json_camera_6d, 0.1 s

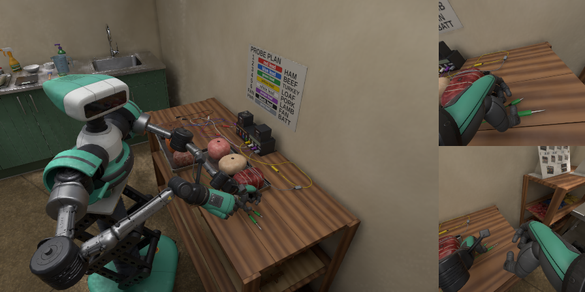R 32 194 881, 21 34 92, 92 25 -30, 11, tips 17 28 106, 17 66 108, 6 44 74, -10 40 66, -21 39 60. L 146 263 1104, 30 90 31, -74 43 -53, 12, tips 17 -28 107, 17 -66 108, 6 -43 74, -10 -40 66, -22 -39 59. Base. Camera 905, 0 -82 -57
{"right": {"position": [0.032, 0.194, 0.881], "rotation": [0.327, -0.908, 0.261, 0.922, 0.245, -0.301], "gripper": 0.011, "thumb": [0.017, 0.028, 0.106], "index": [0.017, 0.066, 0.108], "middle": [0.006, 0.044, 0.074], "ring": [-0.010, 0.040, 0.066], "little": [-0.021, 0.039, 0.060]}, "left": {"position": [0.146, 0.263, 1.104], "rotation": [0.604, 0.065, -0.794, -0.736, 0.427, -0.525], "gripper": 0.012, "thumb": [0.017, -0.028, 0.107], "index": [0.017, -0.066, 0.108], "middle": [0.006, -0.043, 0.074], "ring": [-0.010, -0.040, 0.066], "little": [-0.022, -0.039, 0.059]}, "base": [0.000, 0.000, 0.000]}

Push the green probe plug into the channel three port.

{"right": {"position": [0.032, 0.192, 0.881], "rotation": [0.326, -0.909, 0.261, 0.922, 0.244, -0.301], "gripper": 0.012, "thumb": [0.017, 0.028, 0.107], "index": [0.018, 0.066, 0.108], "middle": [0.006, 0.044, 0.074], "ring": [-0.010, 0.040, 0.066], "little": [-0.021, 0.039, 0.059]}, "left": {"position": [0.148, 0.282, 1.114], "rotation": [0.603, 0.060, -0.796, -0.736, 0.427, -0.525], "gripper": 0.012, "thumb": [0.017, -0.028, 0.107], "index": [0.017, -0.066, 0.108], "middle": [0.006, -0.044, 0.074], "ring": [-0.010, -0.040, 0.065], "little": [-0.021, -0.039, 0.059]}, "base": [0.000, 0.000, 0.000]}
